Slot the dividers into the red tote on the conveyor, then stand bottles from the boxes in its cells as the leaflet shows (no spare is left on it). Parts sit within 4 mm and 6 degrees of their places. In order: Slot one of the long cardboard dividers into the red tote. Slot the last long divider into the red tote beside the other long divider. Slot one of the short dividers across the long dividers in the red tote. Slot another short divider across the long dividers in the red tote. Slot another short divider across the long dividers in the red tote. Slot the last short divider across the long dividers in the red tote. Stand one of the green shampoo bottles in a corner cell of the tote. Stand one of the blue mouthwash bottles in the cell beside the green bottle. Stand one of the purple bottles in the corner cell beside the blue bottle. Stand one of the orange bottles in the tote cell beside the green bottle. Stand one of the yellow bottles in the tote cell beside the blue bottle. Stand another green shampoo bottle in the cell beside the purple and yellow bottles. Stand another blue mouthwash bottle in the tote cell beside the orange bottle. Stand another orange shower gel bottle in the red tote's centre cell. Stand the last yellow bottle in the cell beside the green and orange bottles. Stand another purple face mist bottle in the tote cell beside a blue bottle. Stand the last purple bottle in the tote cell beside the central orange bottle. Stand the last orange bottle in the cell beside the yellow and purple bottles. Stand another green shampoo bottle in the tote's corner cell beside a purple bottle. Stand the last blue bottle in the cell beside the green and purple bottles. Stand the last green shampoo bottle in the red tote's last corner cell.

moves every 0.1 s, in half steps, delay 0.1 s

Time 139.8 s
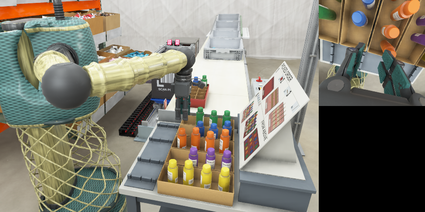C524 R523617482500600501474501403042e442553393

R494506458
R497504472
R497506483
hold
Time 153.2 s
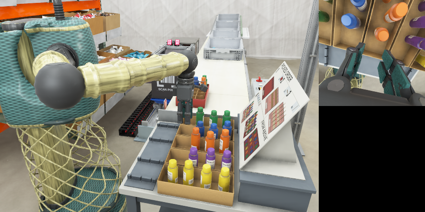C524 R524618475500600501474501403042e438552391

R469510395
R470508400
R470508405
R473508414
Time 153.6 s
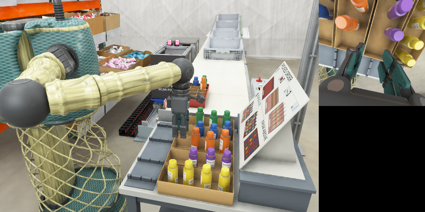C524 R518620453500600501474501403042e418560384

R476508422
R480508432
R481508442
R486506452
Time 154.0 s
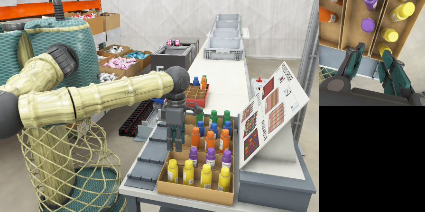C524 R513622435500600500474501403042e405566381

R489506463
R493506476
R494506486
R497502494
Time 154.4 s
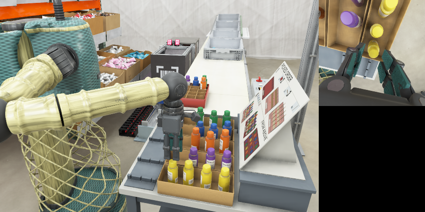C524 R510624426500600500474500403042e399569380

R499500499
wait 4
R500498503
hold
R500498503
hold
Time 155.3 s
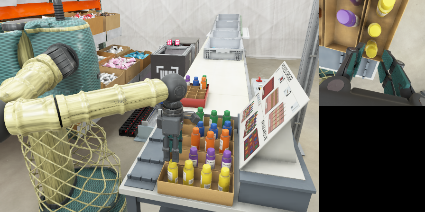C524 R510624426500600500474500403042e398569380

hold
R500504503
R500512503
R500522503
R500526503
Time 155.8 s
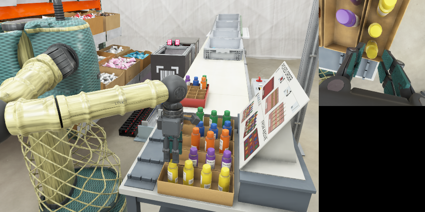C524 R510626426500600500474500403042e399569380

R500528503
R499526501
R499522501
R500514500
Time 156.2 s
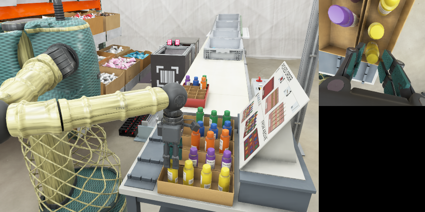C524 R510632426500600500474500403042e399569380

R500506500
R500502503
R500500503500500500460
R499498501500500500460
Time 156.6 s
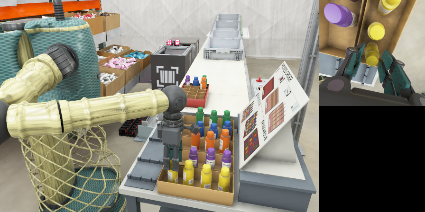C524 R510634426500600500474500403042e399569380

R500498500500500500463
hold
hold
hold
R499482501
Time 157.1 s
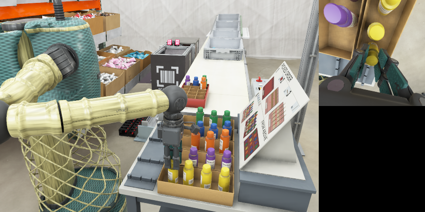C524 R510634426500600500474500403024e399569380

R499462501
R500438503
R501422504
R501428513
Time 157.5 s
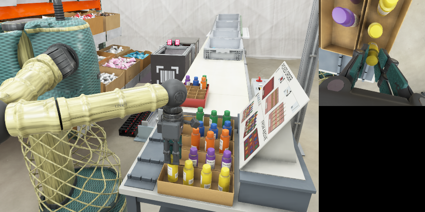C524 R510627426500600500474500403024e398569380

R506442525
R513456552
R519464578
R522472598
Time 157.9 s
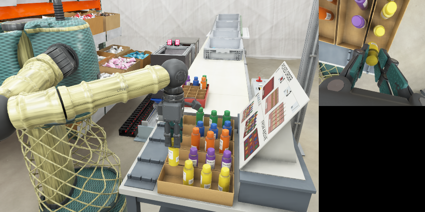C524 R511614432500600500474500403024e403566381

R524478606e574468514
R526484610e576468517
R526490610e581470521
R526492607
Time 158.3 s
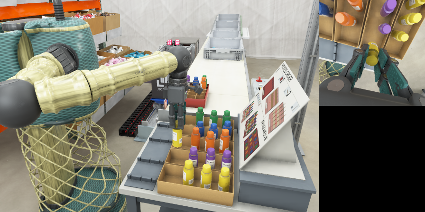C524 R516609454500600499474499403024e418558384

R524494609
R526496610
R526496610
R526498610e589470546
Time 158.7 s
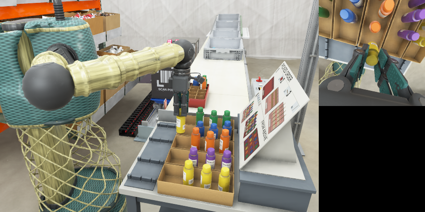C524 R521608477500600499474499403024e437550391

R526500610e591478551
R526502607
R526500607
R526500610e585478565
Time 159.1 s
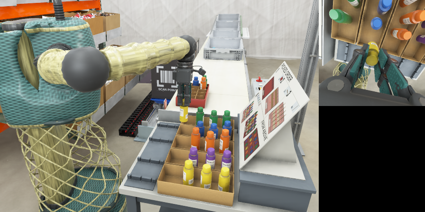C524 R526608501500600499474499403024e457543403

R526500610e584484569
R527502609e581482575
R527502609e577480579
R526500610e574484582
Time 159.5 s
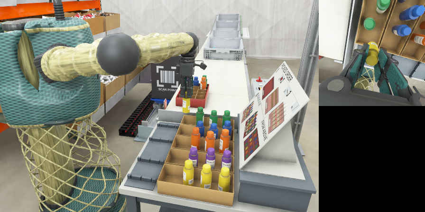C524 R531609524500600499474499403024e475538419

R526500610e571486587
R526502607e565490587
R526502607e561494589
R527502609e557494590
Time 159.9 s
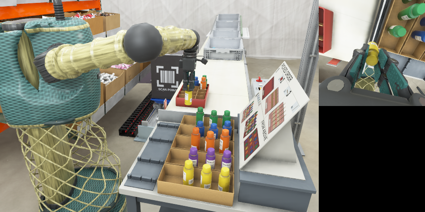C524 R536609548499600499474499403024e490535438

R527502609e554496596
R527502609e550498597
R527502609e546502599
R527504609e540502599
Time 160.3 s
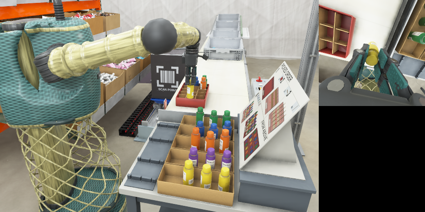C524 R541610572499600499474499403024e502534459

R527504609e536504600
R529504607e531506602
R529504607e527510603
R527506609e523512605
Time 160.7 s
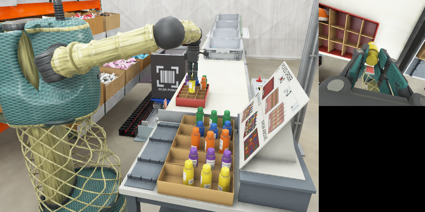C524 R546611595499600499474499403024e510535482

R526508607e519514606
R526508605e513514603
R527508600e509516602
R524510589e506520590
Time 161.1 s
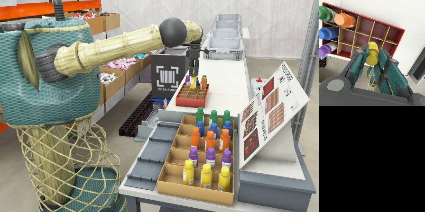C524 R551613618499600499474499403024e514538506

R519512575e503520576
R516512558
R514510542
R510510527
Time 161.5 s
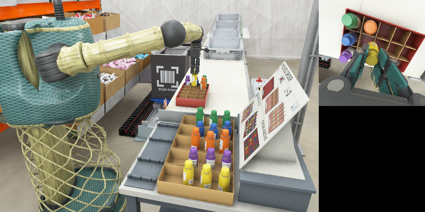C524 R554615636499600499474499403024e514542524

R506510514
R503506506
hold
R500500500
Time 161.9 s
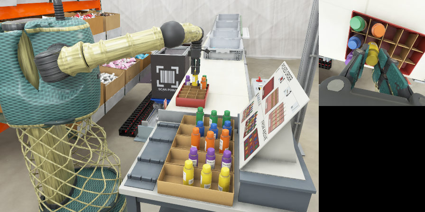C524 R556617640500600500474500403024e514543528

hold
hold
hold
R499500499
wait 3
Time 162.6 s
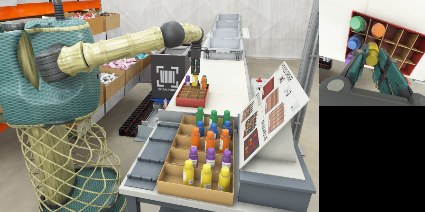C524 R556618639500600500474500403024e514543528

R500512500
R500528500e503520497
R500546500e506530500
R500556500e506532503
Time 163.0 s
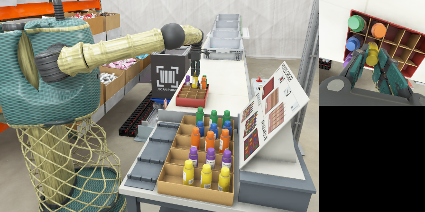C524 R556622639500600500474500403024e514545528

R499554499e504526501
R499544499e503520500
R500526500e501514501
R499514501500500500512
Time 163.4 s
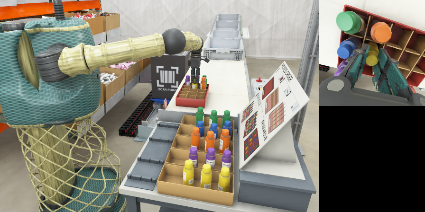C524 R556632639500600500474500403024e515551528

R500504500
hold
R500500500
hold
hold
